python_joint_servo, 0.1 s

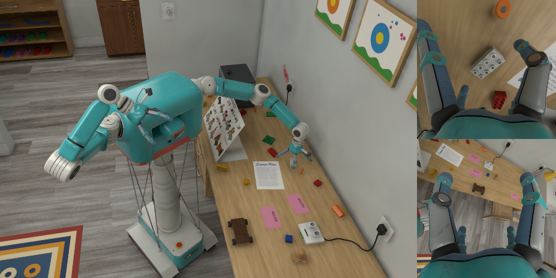R joints 87 74 -13 126 -68 91 -38, 315 -181 608, 51 55 -67, 62 -77 -16, 126, tips 0 -73 123, 72 0 123, 0 72 123, -72 0 123. L joints 38 67 -55 58 -94 67 -56, 444 595 38, 1 -1 -100, 63 -78 1, 111, tips 0 62 123, 94 0 110, 0 -62 123, -94 0 110. Torso joints 486. Base. Camera 1159 -678 1412, -56 49 -67, 65 76 1
right.servo_j([1.517, 1.290, -0.231, 2.207, -1.181, 1.580, -0.663])
right.gripper.move(0.126)
right.move_thumb(0.000, -0.073, 0.123)
right.move_index(0.072, 0.000, 0.123)
right.move_middle(0.000, 0.072, 0.123)
right.move_ring(-0.072, 0.000, 0.123)
left.servo_j([0.661, 1.172, -0.951, 1.006, -1.633, 1.163, -0.985])
left.gripper.move(0.111)
left.move_thumb(0.000, 0.062, 0.123)
left.move_index(0.094, 0.000, 0.110)
left.move_middle(0.000, -0.062, 0.123)
left.move_ring(-0.094, 0.000, 0.110)
torso.move(0.486)
base.move(0.000, 0.000, 0.000)

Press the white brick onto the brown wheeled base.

left.servo_j([0.658, 1.137, -0.958, 0.957, -1.639, 1.141, -1.005])
left.move_thumb(0.000, 0.063, 0.123)
left.move_index(0.097, 0.000, 0.108)
left.move_ring(-0.097, 0.000, 0.108)
